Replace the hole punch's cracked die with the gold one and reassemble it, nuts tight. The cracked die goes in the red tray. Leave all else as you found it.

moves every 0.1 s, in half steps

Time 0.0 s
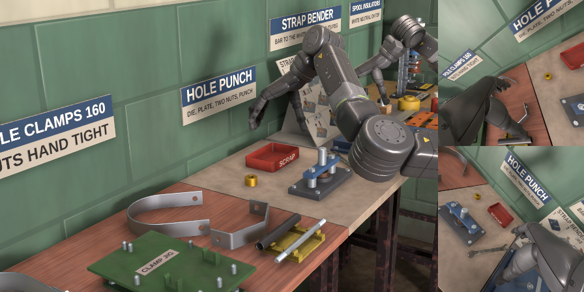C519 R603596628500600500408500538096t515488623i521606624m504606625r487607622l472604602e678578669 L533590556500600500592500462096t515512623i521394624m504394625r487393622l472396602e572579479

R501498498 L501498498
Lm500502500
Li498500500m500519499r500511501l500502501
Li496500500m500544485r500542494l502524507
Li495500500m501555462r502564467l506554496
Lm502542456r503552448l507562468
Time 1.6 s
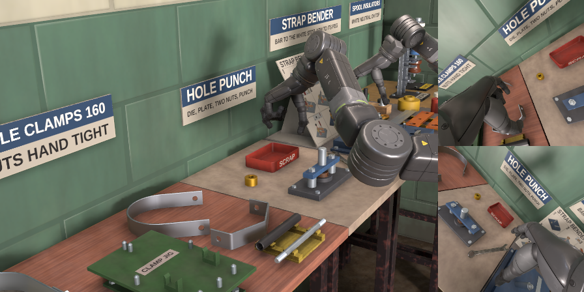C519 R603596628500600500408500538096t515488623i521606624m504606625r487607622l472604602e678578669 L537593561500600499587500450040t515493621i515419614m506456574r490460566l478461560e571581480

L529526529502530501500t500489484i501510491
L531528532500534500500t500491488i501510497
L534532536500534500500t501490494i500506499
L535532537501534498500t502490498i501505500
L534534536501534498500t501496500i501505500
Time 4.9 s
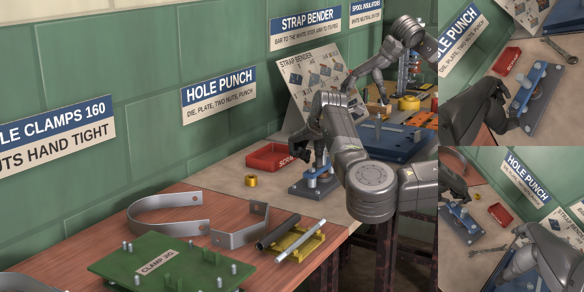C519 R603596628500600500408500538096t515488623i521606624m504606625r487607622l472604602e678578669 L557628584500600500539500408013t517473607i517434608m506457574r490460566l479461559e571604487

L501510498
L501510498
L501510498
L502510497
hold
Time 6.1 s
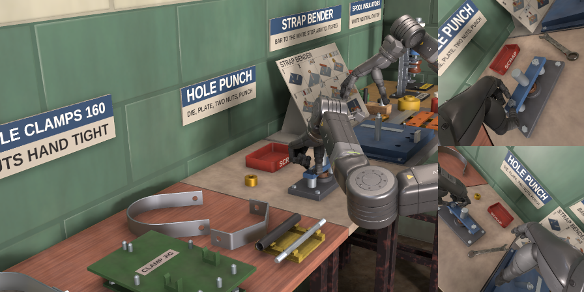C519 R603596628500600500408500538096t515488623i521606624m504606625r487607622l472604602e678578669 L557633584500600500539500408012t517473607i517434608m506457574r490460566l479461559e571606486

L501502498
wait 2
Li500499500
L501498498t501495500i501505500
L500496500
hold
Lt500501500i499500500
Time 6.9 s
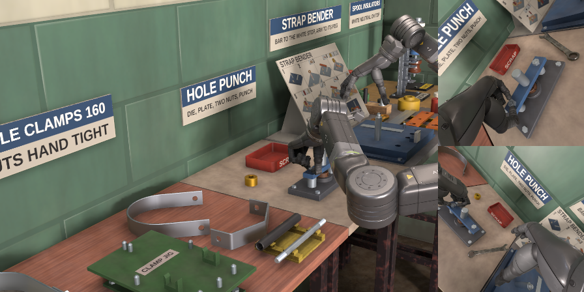C519 R603596628500600500408500538096t515488623i521606624m504606625r487607622l472604602e678578669 L556633584500600500539500408007t518470607i518439608m506457574r490460566l479461559e571606486

L503496499500474500500t500498498i500503499m500500499r500500499l500500499
L502498497500432500500t500493496i501506497m500500497r500500497l500500497e502500523
L504496498499398502500t501490495i502509495l501500497
L504496498499384502500m500500497r500500497
L503496499499382502500t502489496i502509496m500500497r500500497l501499498
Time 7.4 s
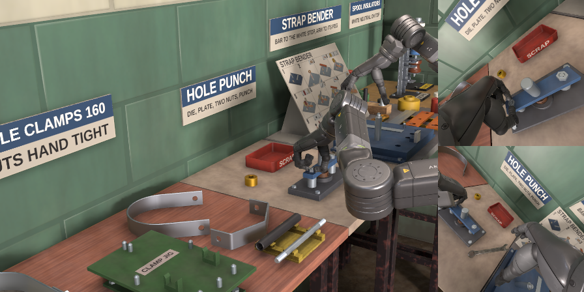C519 R603596628500600500408500538096t515488623i521606624m504606625r487607622l472604602e678578669 L557633583501600500589499455005t517468606i519441607m507457571r490460563l479461557e571606494

L504498501500382500500m500500497l500500498e511470593
L503498502500380500500t501489495i501509496m500500497r500500497l500500498e513436597
L503500502499380502500m500500497r500500497l500500498e520414594
L502498501497398501500t501495498i500505498m500500499r500500499l500500499e525418583
L502498501497426501500t501500500i501500500m500500502r500500502l500500501e524432559
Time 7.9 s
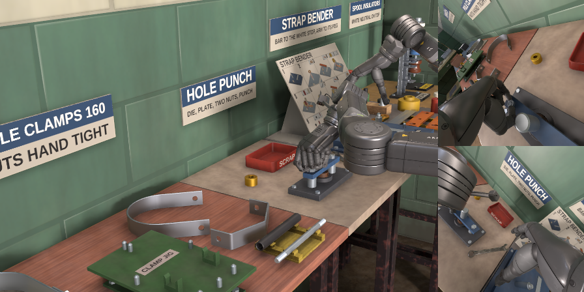C519 R603596628500600500408500538096t515488623i521606624m504606625r487607622l472604602e678578669 L558632584500600500589500546004t516468607i518440608m507456567r490460560l479460554e575592515

L500498500500482500500t501502500i501500499r500500502e509444515
L497498498500550500500t502503500i501499499
L497498493500598500500t501504501i501498499e475474414
L500498493500618500500t500503501i500497500
L501496496500622500500t499504500i499496500
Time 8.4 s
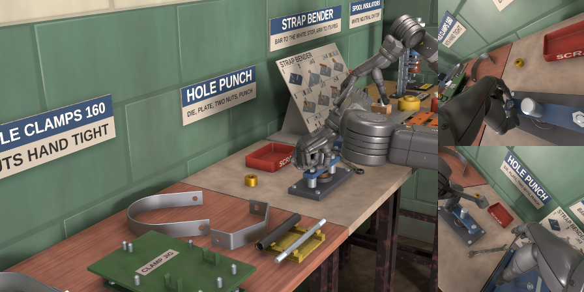C519 R603595628500600500408500538096t515488623i521606624m504606625r487607622l472604602e678578669 L557632584500600500600500490010t517472608i519437607m507456569r490460561l478460555e573583504

L498498499500620500500i499498500e484512399
L497498501500618500500t500501499i500498500m500500501r500500501l501500501
L500496500501612498500t500499500i499498501m500500503r500500502l500500502
L500498500501606498500m500500504r500499503
L498498499503600499500t501499500r500500502l500500502
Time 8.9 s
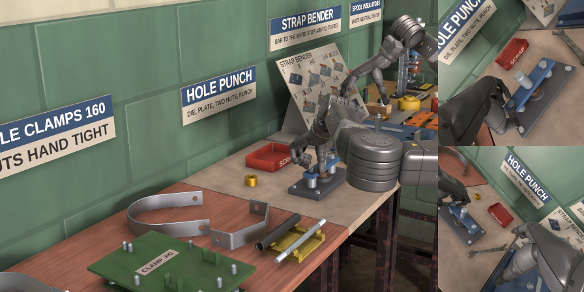C519 R603596628500600500408500538096t515488623i521606624m504606625r487607622l472604602e679578669 L557632584500600499547499412013t517473607i518434608m507457573r490460564l478460557e570587485

L500498500503594499500i499500500m500500502r500500503l501501503
L500496500503580499500t500494500i500505500
L502498501503562499500t500495500e498518518
L500498500502538501500i501505500
L501498498t500502499i500500499
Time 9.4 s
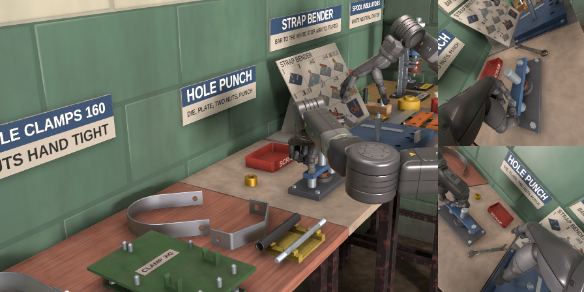C519 R603596628500600500408500538096t515488623i521606624m504606625r487607622l472604602e678578669 L556632584500600500496500400006t517469607i518439608m507457574r490460566l479461560e570593485

L501498498500482500500t500499498i500502498m500500499r500500499l500500499
L502498497498442499500t501495497i501505497m500500497r500500497l500500498
L501498496500416500500t501489496i502510496l501500497
L502496497502406501500m500500497r500500497e501474503
L504498498500404500500t501489495i501509496m500500497r500500497l501499497
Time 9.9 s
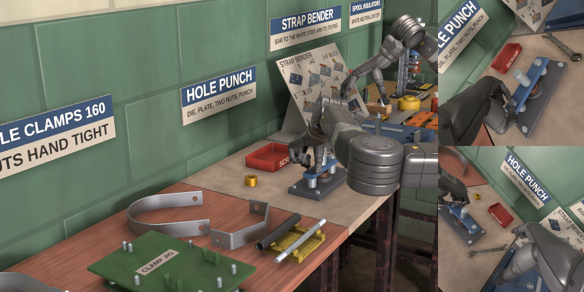C519 R603596628500600500408500538096t515488623i521606624m504606625r487607622l472604602e678578669 L556632584500600500542500409005t517468606i519441607m507457571r491460563l480461557e570588483

L504498498500398500500i501510496m500500497
L504500498499390502500t502489495m500500497r500500497l500500498
L504500501499382502500i502510495m500500497r500500497l500500498e509476589
L503500502499380502500m500500497l500500498
L503500502497378501500m500500497r499499497l500499498e522488612
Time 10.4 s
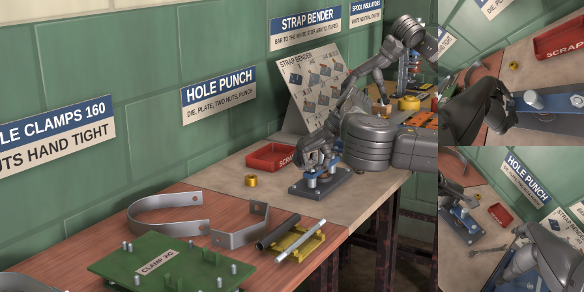C519 R603595628500600500408500538096t515488623i521606624m504606625r487607622l472604602e678578669 L557632583500600501600500493004t517468607i518441608m507457565r491460559l479460553e572583499

L503502502498378499500e533472614
L502500504497396501500t501494497i501505497r500500499e538458599
L501500503499424502500t501500500i500501500m500500502r501501501l500501501e534460572
L499500502499482502500t501501500i500499500m500500502
L497498498498550499500t501503501i500499500r500500501e492474464
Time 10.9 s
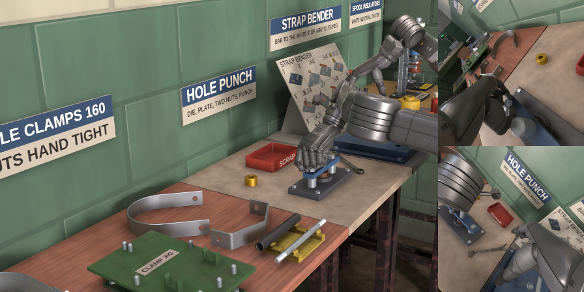C519 R603596629500600500408500538096t515488623i521606624m504606625r487607622l472604602e678578669 L557632584499600500588501547005t517468607i518439608m507457566r491461558l479461553e578576518

L497498493498600499500t501504501i500498500e474488416
L499496494500618500500t500504501i500498500
L499498497501620498500t499505500i499495500m500500503r500500502l501500502
L498496499500622500500t499504499m500500506l500500503
L498498499500616500500t500502499m500500506r499499504l500501503e487524410
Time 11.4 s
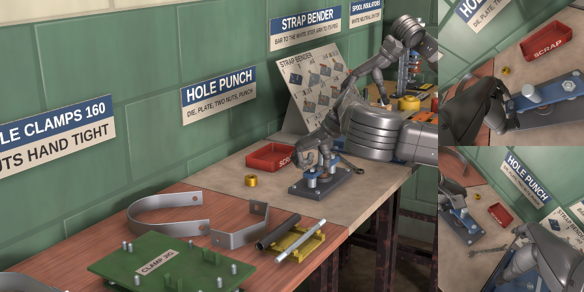C519 R603596628500600500408500538096t515488623i521606624m504606625r487607622l472604602e678578669 L557632584500600499587500451014t516475607i517434608m507457570r491460561l479461555e572577495

L500498500502608501500t501498499m500500505r499499504l500500502
L500496500503600499500l500500502
L500498500501594498500r500500502
L500498500501592498500r500500502l500500502
L500498500503582499500t500496500i500505500m500500501l501500502e496536502
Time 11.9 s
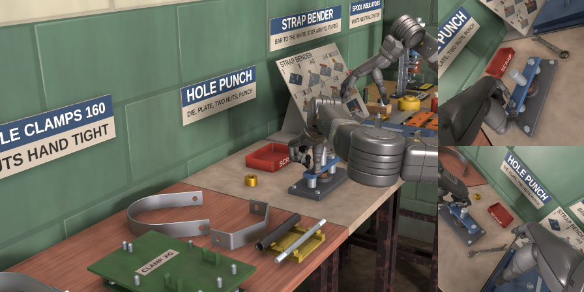C519 R603596628500600500408500538096t515488623i521606624m504606625r487607622l472604602e678578669 L557632584500600499521499402012t517473606i517434608m507457574r490460565l478461558e571584483

L500498500503566499500t500495500i501505500
L501498498502544501500i501505500r500500501
L501500498500522500500t500497500i500504500
L501498498500494500500t500500499i500502499
L501498498500456500500t501497498i501504497m500500498r500500498l500499498
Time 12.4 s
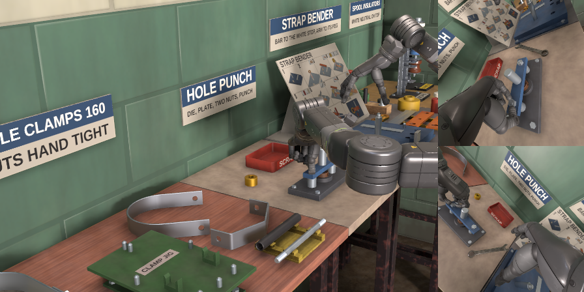C519 R603596628500600500408500538096t515488623i521606624m504606625r487607622l472604602e678578669 L557632585501600500501500400006t517469606i518440608m507457574r490459566l479461559e570589485

L502498497499426502500t501493496i502507495m500500497r500500497l500500497
L503498495500412500500t501491496i501508496m500500497
L504498498500408500500t501490496i501510496m500500497r500500497l501500497
L504498498500404500500m500500497r500500497
L503498499499396502500m500500497l501499498
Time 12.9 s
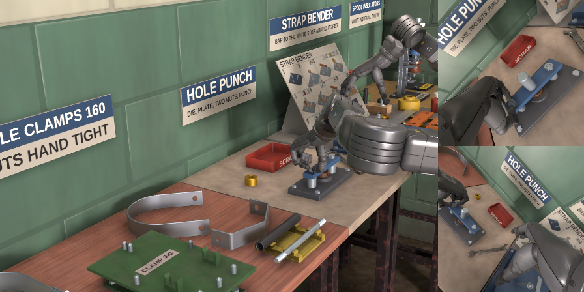C519 R603595628500600500408500538096t515488623i521606624m504606625r487607622l472604602e678578669 L557632583501600500571500429004t517468606i518441608m507457569r490460561l479461555e571580485

L504500501499386502500t501490495i502510495m500500497r500500497l500500498
L504500501499380502500e514478600
L503500502499380502500m500500497r500499497l500500498
L503500502499378502500
L502500504497382501500t502492496i502508496e531504606
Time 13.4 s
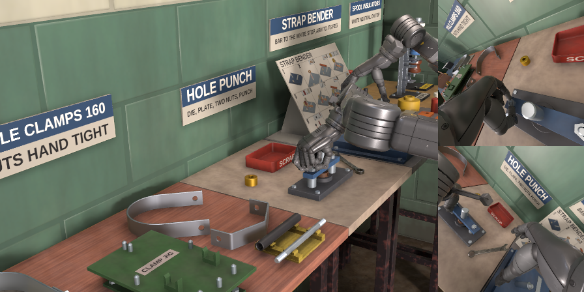C519 R603596628500600500408500538096t515488623i521606624m504606625r487607622l472604602e678578669 L558632583500600501597500524004t516468606i518441608m507457565r490459558l479460552e575576508

L501500503498410499500t501497499i500503499m500500501r500501501e529498583
L501500503498442499500t501501500i500499500m500500502l500500501e524490554
L500498500498470499500t501502500
Lt501503500i500498499
Lt501503501i500498500
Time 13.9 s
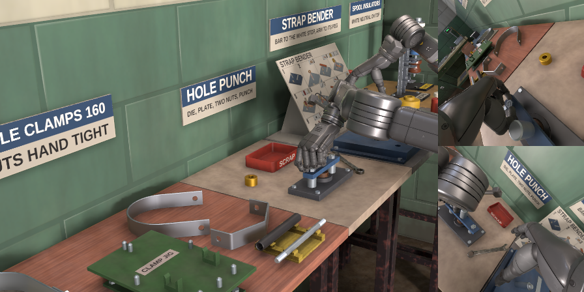C519 R603596629500600500408500538096t515488623i521606624m504606625r487607622l472604602e678578669 L557632584500600500582500557006t516469607i518439608m507457567r490460559l479460553e579575520

Lt500505500i499494500m500500501r500500501l500500501
L502498497t500504500m500500504r500500502l501501502
Lt500501499m500500505l501502503
L502498497500508500500m499500505r500500502
L499498497500546500500r500500502l500500502e489484462
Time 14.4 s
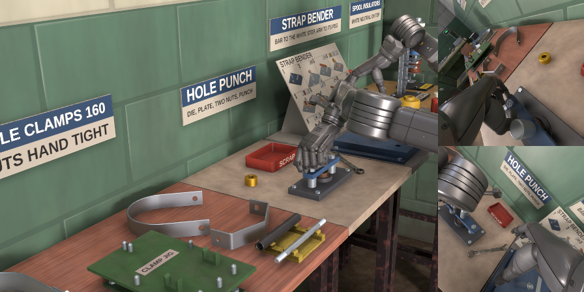C519 R603596628500600500408500538096t515488623i521606624m504606625r487607622l472604602e678578669 L558632584500600500584500554013t517473606i517433608m506457573r490460562l479462556e579575520

L498498496502588501500m500500502r500500502l500500502
L498498496502614501500r500500502
L499498497500620500500r500500502e473500392
L498498499500622500500r500500502l500499501
L500496500501620498500e483518401
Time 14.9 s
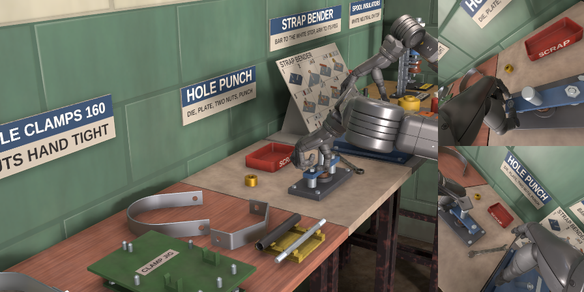C519 R603595628500600500408500538096t515488623i521606624m504606625r487607622l472604602e678578669 L557632584500600499595500469013t517473606i517433608m507457574r491460564l479462558e573573497

L500498500501610498500r500500502l500499501e490518417
L497496501503602499500l500500501e494518439
L497496501503594499500
L498498499503590499500
L500500500503586499500t500499500i500502499
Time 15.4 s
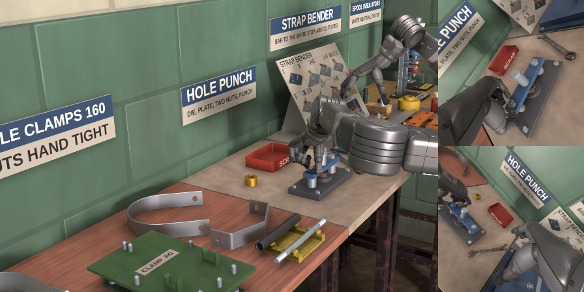C519 R603596628500600500408500538096t515488623i521606624m504606625r487607622l472604602e678578669 L557632584500600500529500404013t517473606i517433608m507457574r491460566l479461559e571579483

L500498500502574501500t501495500i501506499
L500498500500556500500i501505500e497528512
L503498499500534500500i500505500
Lt500502500i499500500
L501498498500480500500t500500499i500502499r499500499
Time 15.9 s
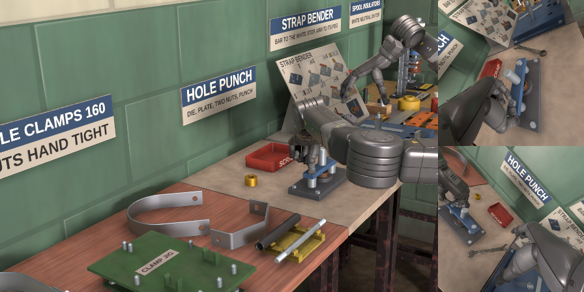C519 R603596628500600500408500538096t515488623i521606624m504606625r487607622l472604602e678578669 L557632584500600500496500400007t518470606i518439608m507457574r491460566l479461559e570586485

L501498498500444500500t500495497i501505497m500500497r500500497l501499498
L501498496500420500500t501489496i502510495r500500497
L503498495500414500500t501490496m500500497r500500497l501499497
L502498497500414500500t502490496i502509496m500500497r500500497
L504498498499412502500t501490496i502510496m500500497r500500497l500500498
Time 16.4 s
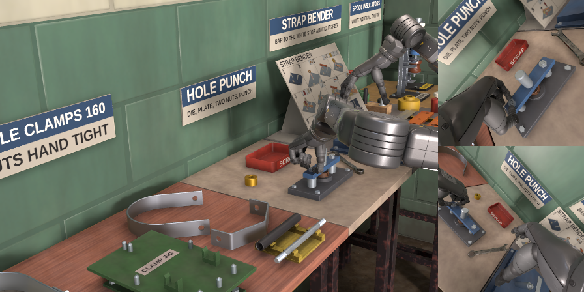C519 R603596628500600500408500538096t515488623i521606624m504606625r487607622l472604602e678578669 L556632584501600500560500420004t518468606i519441607m507457569r490460562l479460556e572576484

L506498499499400502500m500500497r500500497l500500498
L504500501499390502500m500500497r500500497l500500498
L504500501499384502500e516478596
L503500502499382502500m500500497r500499497l500499498
L503500502499378502500
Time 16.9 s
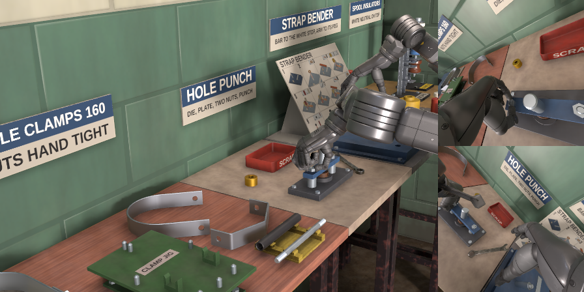C519 R603596628500600500408500538096t515488623i521606624m504606625r487607622l472604602e678578669 L557632583500600501600500504004t516468607i519441608m507457565r490460558l479460553e575570503

L502500504500384500500t502492496i501508496e530508608
L502500501498410499500t501497499i500503499m500500501r500501501l500501501
L502498501498448499500t501501500i500499500
L498500499498518499500t501502500i500499500
L497500498500580500500t501503501i500498500m500500501
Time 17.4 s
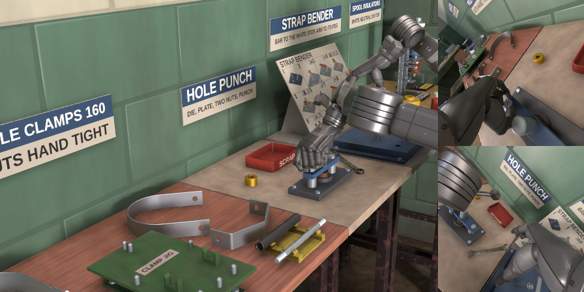C519 R603596629500600500408500538096t515488623i521606624m504606625r487607622l472604602e678578669 L558632584500600500588500547005t517468606i519439608m507457566r491460559l478460553e579572517

L499496494500612500500t500503501i500498500e473488406
L499496494500620500500t500505500i500494500m500500502r500500501l500500501
L499496497500622500500t500505499i499495499m500500504r500500502l501501502e478508398
L498500499500618500500m500500506r500499505l501501503
L499498502502610501500t500500499i499499500m500500505l501501503e489520421
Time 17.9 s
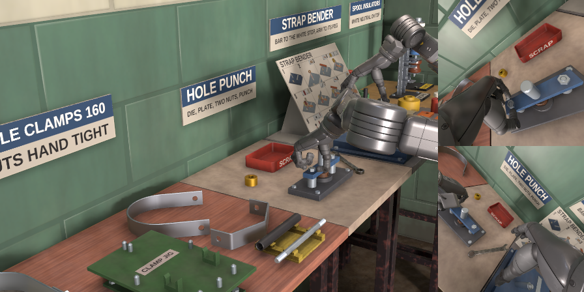C519 R603596628500600500408500538096t515488623i521606624m504606625r487607622l472604602e678578669 L557632584500600499582500443015t517475606i518434607m507457571r491460562l479461556e573572493

L500498500502600501500t500498500m500500504r500500503e494516439
L500496500503594499500r499500502l500500502
L498498499501590498500t500498500r499500502
L498500499501586498500t500499500i500501500l500499502
L500498500502576501500t500495500i500505500
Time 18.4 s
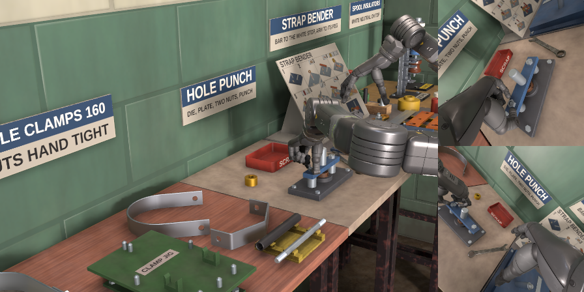C519 R603596628500600500408500538096t515488623i521606624m504606625r487607622l472604602e679578669 L557632584500600500517500401012t517473606i518434608m507457574r490460565l479461559e571580483

L500498500502558501500r500500501
L501498498500536500500i500505500
Lt500502500i500501500
L504498498500484500500t500499498i500502498m500499499r500500499l500500499e503474495
L502498497500448500500t501495497i501505496m500500497r500500497l500500497
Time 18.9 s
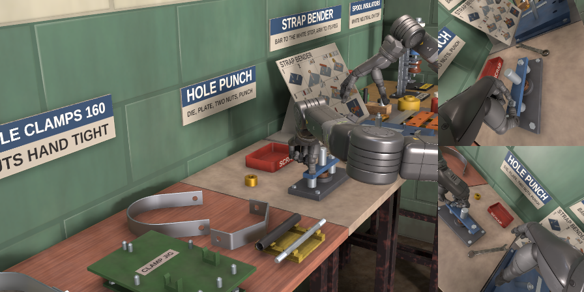C519 R603596628500600500408500538096t515488623i521606624m504606625r487607622l472604602e679578669 L557632584500600500504500400007t517470606i518439607m507457573r490460565l479461559e571584484

L501496496500426500500t501489496i502510495m500500497
L502498497502418501500m500500497r500500497
L502498497502418501500t501490496i501510496m500500497r500500497l501499498e508462517
L504498498500416500500i502510496m500500497l501499498
L503498499498406499500t501490495m500500497r500500497l501499498
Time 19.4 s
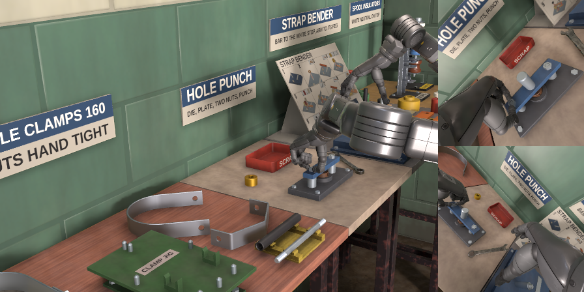C519 R603596628500600500408500538096t515488623i521606624m504606625r487607622l472604602e678578669 L557632584500600500568500427004t517468606i518441607m507457568r490460561l479460555e573572486

L503500499498394499500m500500497r500499497l500500498
L504500501499384502500
L504500501499380502500m500500497r500499497l500500498e521484607
L503500502499380502500
L503500502498380499500t502491495i501509495m500499498
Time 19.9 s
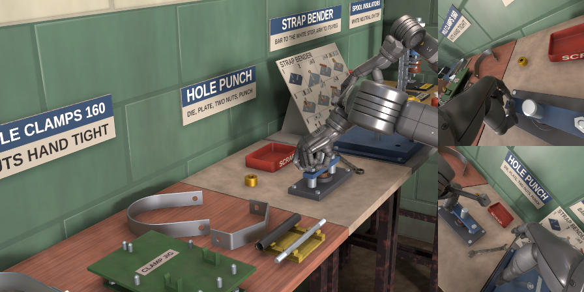C519 R603596628500600500408500538096t515488623i521606624m504606625r487607622l472604602e678579669 L558632583499600501598500517004t516468606i519441608m507457564r490459557l478460552e577568507

L501500503498400499500t501496498i500504498m500500501r500500501
L502500501498432499500t501500500i501500500l500500501e521514564
L500498500498496499500t501502500i501499500
L497498498498562499500t501503501i501498500
L498500496498606499500t500503500i499498500e474484412
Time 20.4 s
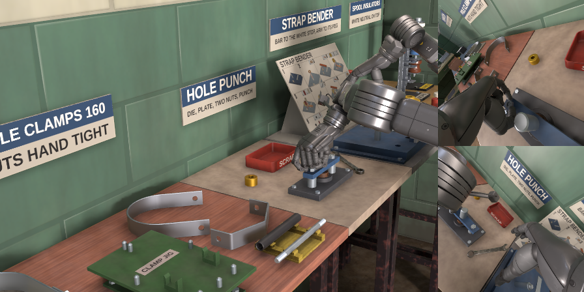C519 R603596629500600500408500538096t515488623i521606624m504606625r487607622l472604602e678578669 L557632584500600500596500527007t517470607i519439608m507457565r490459558l478460553e579569515

L499498494500620500500t499504500i499496500
L501498496501622498500t500505500i499495499m500500504r500500502l500500502
L499496497501620498500m500500506e478520398
L500498500500614500500t500501500i499498500m499500506r500501506
L500496500502604501500t500498499m499500505l500500502e493516431
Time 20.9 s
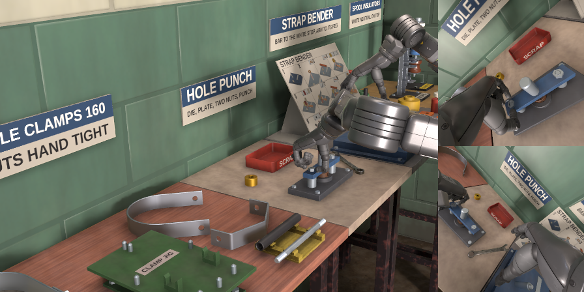C519 R603595628500600500408500538096t515488623i521606624m504606625r487607622l472604602e678578669 L557632584500600499574500433015t517475607i518434608m506457571r490460562l478460555e573571490

L500498500503594499500r500500504
L499496502501588498500m500500502r500500502
L500498500501584498500l500500502
L500498500503580499500t501497500i501504500r500500501l501501503
L501500498503564499500t501495500i501505500
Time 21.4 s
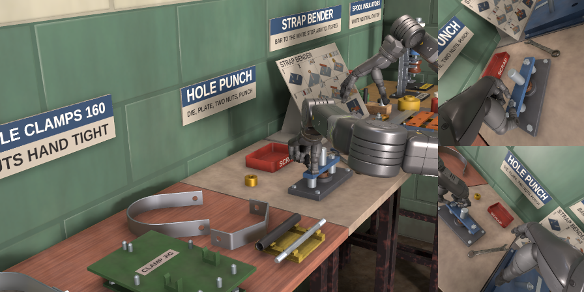C519 R603596628500600500408500538096t515488623i521606624m504606625r487607622l472604602e679578669 L557632584500600500510500400011t517472606i518435608m506457574r490460566l478460559e571580483

L501500498502544501500i500505500
L503498499500524500500i500505500
Lt500501500i500501499
Lt500498498i501504497m500500499r500500498l500500499
L501498498t500494497i501507496m500500497r500500497l500500497
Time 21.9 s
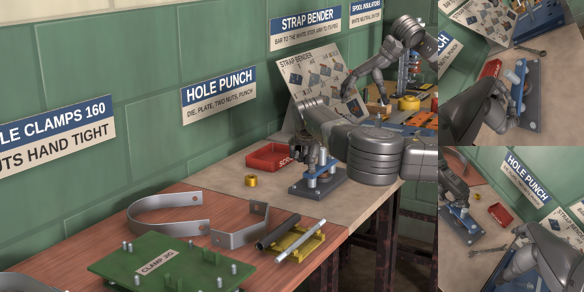C519 R603596628500600500408500538096t515488623i521606624m504606625r487607622l472604602e678578669 L557632585500600500495500400006t518470606i518440607m506457574r490460566l479461559e571585485

L501498498500498500500t501491496i502508496l501500497
L501498498499476502500m500500497r500500497e503474495
L499498497499446502500t501490496i502510496m500500497r500500497l501499498
L502498497500424500500m500500497l500500498
L502498497500416500500m500500497r500500497l500500498
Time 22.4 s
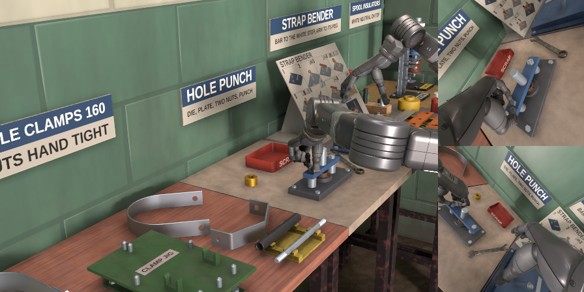C519 R603596628500600500408500538096t515488623i521606624m504606625r487607622l472604602e678578669 L557632584500600500526500403004t518468606i519441607m506457569r490460561l479460555e572577483

L502500497500418500500t501490495i501510495m500500497l500500498e509460520
L504500498500416500500m500500497r500499497l500499498e505478532
L504500498500404500500
L504500498499392502500m500499498l500499498
L504500501499386502500m500499498r499499498e517474595
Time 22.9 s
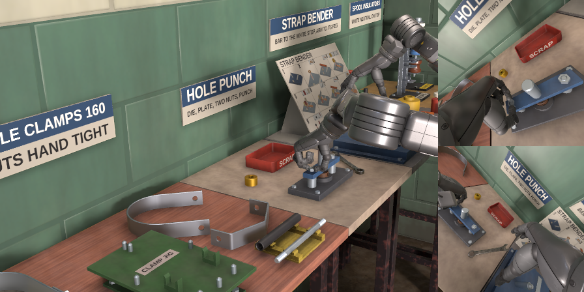C519 R603596628500600500408500538096t515488623i521606624m504606625r487607622l472604602e679578669 L557632583500600501591500459004t517468607i519441607m506456564r490459557l479459552e574570492

L504500501498380499500
L504500501498380499500e527496613
L504500501497380501500t502491496i501509496m500499499r500499500
L503500502497404501500t501496498i500504498m500499500
L502498501500438500500t500501500i501500500m500500501r500501500e519510555
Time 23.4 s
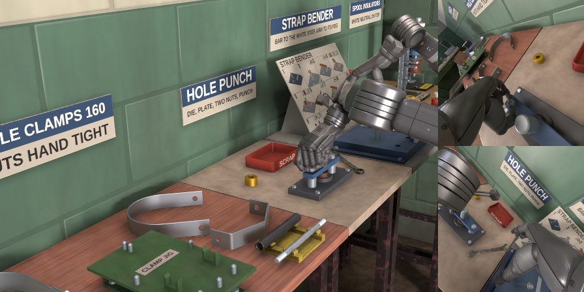C519 R603596628500600500408500538096t515488623i521606624m504606625r487607622l472604602e678578669 L558632583499600500589500545005t516468607i519441608m506455563r490458556l478459551e580569517

L500500500500504500500i500499500m500501501r500501500
L499498497498568499500t500503500i500498499
L499498494498608499500t501503500i500498499e474484412
L499496494500618500500t500505500i500495500l500500501
L499498497500620500500t500505500i499495500m500501505r500500503l501502502
